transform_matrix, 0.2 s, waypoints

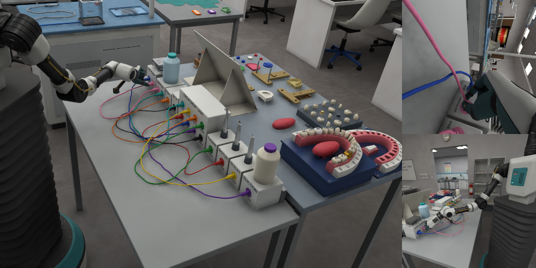R 658 -348 51, 55 -56 -62, 71 71 0, 0, tips 16 38 124, 17 55 125, 7 44 64, -11 42 57, -22 41 52. Base. Camera -1031 -1052 1022, 80 19 -57, 29 -95 9
matrix: -0.439 0.707 0.555 0.658 0.436 0.707 -0.556 -0.348 -0.786 -0.002 -0.619 0.051; gripper: 0.000; thumb: 0.016 0.038 0.124; index: 0.017 0.055 0.125; middle: 0.007 0.044 0.064; ring: -0.011 0.042 0.057; little: -0.022 0.041 0.052
base: 0.000 0.000 0.000

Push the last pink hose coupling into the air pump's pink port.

matrix: -0.435 0.708 0.557 0.658 0.435 0.707 -0.558 -0.348 -0.788 -0.001 -0.615 0.052; gripper: 0.007; thumb: 0.015 0.030 0.125; index: 0.015 0.063 0.125; middle: 0.007 0.044 0.070; ring: -0.010 0.041 0.064; little: -0.021 0.040 0.058
